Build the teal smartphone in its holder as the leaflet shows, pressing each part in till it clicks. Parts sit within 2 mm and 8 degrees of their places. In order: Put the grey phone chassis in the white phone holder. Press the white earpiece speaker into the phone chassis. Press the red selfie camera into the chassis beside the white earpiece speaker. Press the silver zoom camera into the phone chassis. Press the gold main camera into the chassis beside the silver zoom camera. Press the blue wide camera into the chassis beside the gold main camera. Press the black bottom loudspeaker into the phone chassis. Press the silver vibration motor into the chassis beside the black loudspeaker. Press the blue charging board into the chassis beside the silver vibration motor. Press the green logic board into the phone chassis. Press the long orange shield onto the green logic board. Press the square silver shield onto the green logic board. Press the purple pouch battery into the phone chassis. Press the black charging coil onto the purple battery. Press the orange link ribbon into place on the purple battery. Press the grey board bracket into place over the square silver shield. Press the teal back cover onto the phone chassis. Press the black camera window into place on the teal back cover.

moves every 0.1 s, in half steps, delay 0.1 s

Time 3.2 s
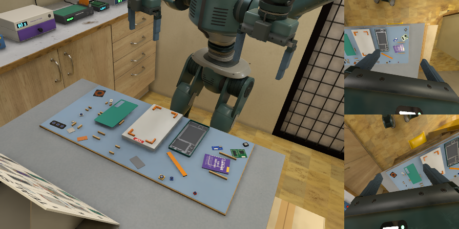C538 R483593483500600499573500432110e445567541 L558579405500600500573500431110e622531444

hold
B504500504
B516502514
B530504526
B543506537
B552507545
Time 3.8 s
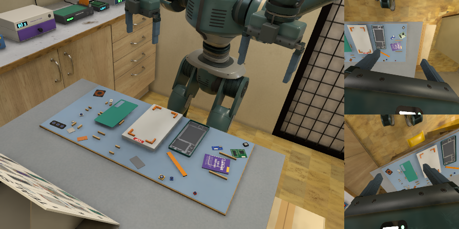C538 R481593471500600499577499436110e441567531 L561579398500600500577500436110e622531441

B557508549
B556508549
B551507545
B542506537
B530504526
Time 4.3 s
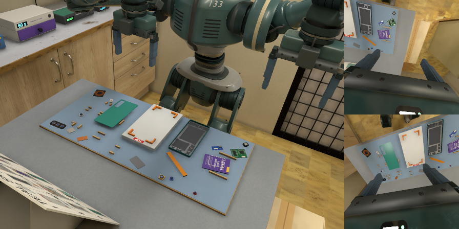C538 R480593432500600500587500451110e430568484 L572579374500600500587500450110e625531429

B515502513
hold
hold
hold
hold
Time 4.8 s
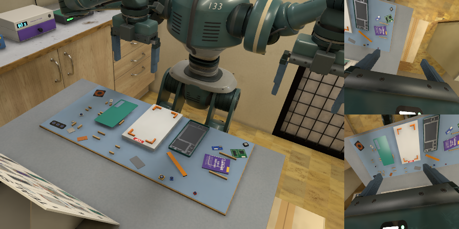C538 R481593426500600499589500454110e429567471 L575579371500600500588500453110e626531425

hold
hold
hold
R497508505500498500500
R488516511500496500460e485494516
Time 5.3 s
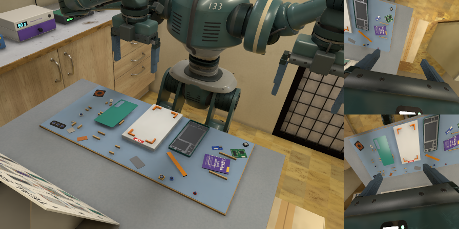C538 R481593425500600499589500454110e429567471 L575579371500600500588500453110e626531425

R472528528500490500460e463490542
R456538546500484500460e448488564
R438550565500478500460e436484592
R425558578500474500460e436502607
R420564584501472498460e441528613
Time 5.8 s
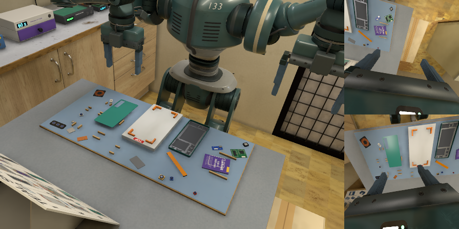C538 R469604437499600499595500467079e418565485 L574579371500600500588500453110e626531425

R420568584502470500460
R420570584500470500460
R423570581500472500460
R433566570502476501500
R448562556502480501500
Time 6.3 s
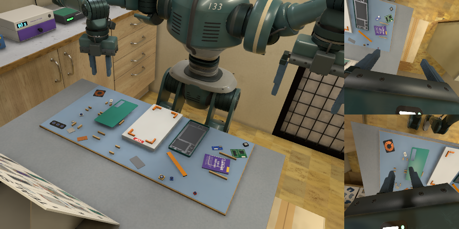C538 R448623460500600499600500494034e406575519 L574579371500600500588500453110e626531425

R469552534500488500500
R483544516500494500500
R493532506
R498520500
R500508500
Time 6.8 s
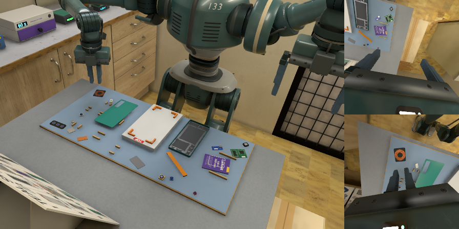C538 R441635466500600499600500503017e406579533 L574579371500600500588500453110e626531425

hold
hold
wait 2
L506502501500498500500
L516504500500494500500
L529506499500490502500
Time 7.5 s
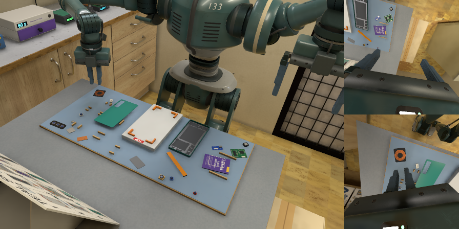C538 R441636466500600499600500502017e406580533 L575579371500600500589500455110e626531425

L539508501500486502500
L548514501501482504500e533514519
L552520504501480504500e536518522
R500502500 L557526506503476503500e543528522
L560534510503474505500e545536522
